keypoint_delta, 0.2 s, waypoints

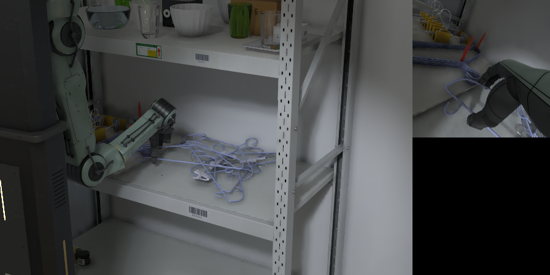R -184 847 2161, -12 98 18, 3 -17 98, 78, tips 20 7 149, 31 104 150, 8 105 150, -13 52 67. Base. Camera 901, 0 35 94, 100 1 0

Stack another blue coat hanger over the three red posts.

R484493498487496521488498491t501525498i499487500m500487498r500500500 B500500500
